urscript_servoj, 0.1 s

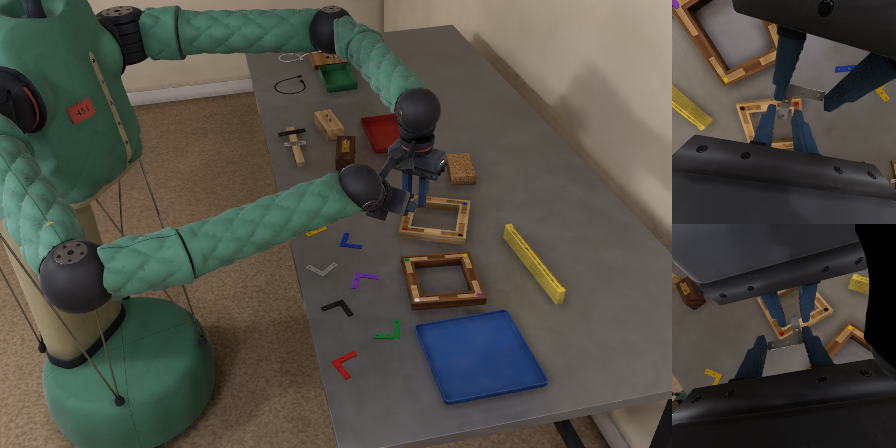R joints 83 35 -84 88 -68 47 -38, 907 9 134, 14 76 -64, 98 -18 0, 49. L joints 91 23 -89 75 90 -91 -48, 932 43 130, 0 0 -100, -98 18 0, 23. Torso joints 611. Camera 1248 -1109 953, -32 73 -60, 93 37 -4
servoj([1.4507, 0.6098, -1.4735, 1.5322, -1.1843, 0.8279, -0.6698]) # right
rq_move(142) # right
servoj([1.5942, 0.3940, -1.5535, 1.3075, 1.5745, -1.5967, -0.8336]) # left
rq_move(201) # left
set_torso([0.611])

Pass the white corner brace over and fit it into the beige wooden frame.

rq_move(155) # right
servoj([1.5936, 0.3972, -1.5518, 1.3089, 1.5713, -1.5909, -0.8355]) # left
rq_move(213) # left
